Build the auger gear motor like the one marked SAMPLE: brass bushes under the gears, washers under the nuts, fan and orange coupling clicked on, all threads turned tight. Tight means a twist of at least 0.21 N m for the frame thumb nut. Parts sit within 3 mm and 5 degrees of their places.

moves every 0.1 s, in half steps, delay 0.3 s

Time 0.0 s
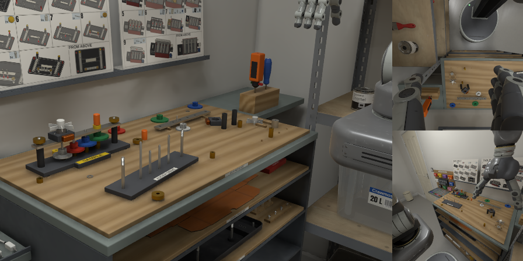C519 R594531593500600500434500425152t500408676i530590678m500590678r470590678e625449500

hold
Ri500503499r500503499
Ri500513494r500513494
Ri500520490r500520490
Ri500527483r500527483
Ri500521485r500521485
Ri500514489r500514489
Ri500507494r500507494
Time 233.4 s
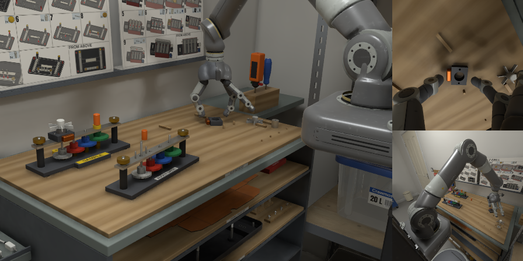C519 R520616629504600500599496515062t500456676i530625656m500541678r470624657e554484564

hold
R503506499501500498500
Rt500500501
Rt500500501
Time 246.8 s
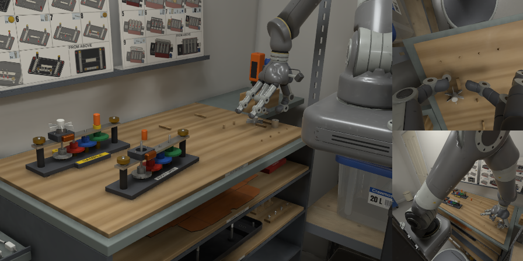C519 R570612622495600496421493439032t500471658i530624658m500526660r470625657e614472569

hold
hold
R500512500
R501526498
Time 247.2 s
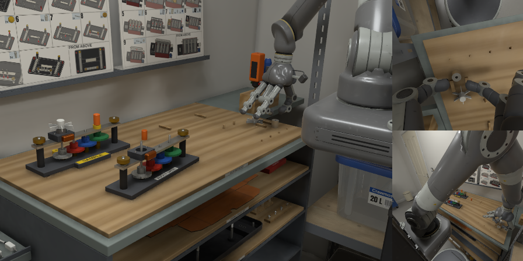C519 R572613624495600496421494439032t500471658i530624658m500526660r470625657e615473570

R498534499
R498536499
R500530500
R501522498
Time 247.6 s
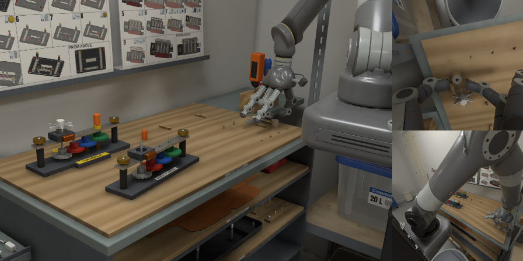C519 R572618624495600496421494439032t500471658i530623658m500526660r470625657e614476573

hold
R498502499
R500500500
hold
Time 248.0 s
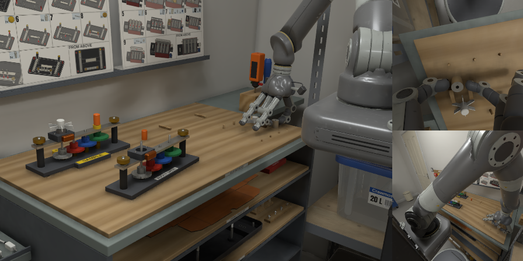C519 R572623624495600496421494439032t500471658i530623658m500526660r470625657e613478575

Rt500504500m500496500
Rt500505500m500495500
Rm500495500
Rt500504500m500495500
Rm500495500
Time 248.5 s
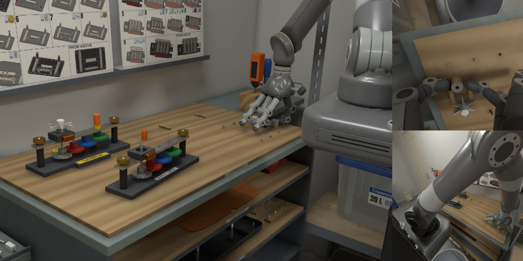C519 R572623624495600496421494439029t500473658i530623658m500525660r470625657e613478575

Rt500503500m500495500
Rt500499499i500501499m500499499r500499501
Rt500501498i500498501m500496497r500496504
R500498500i500494505r500493506
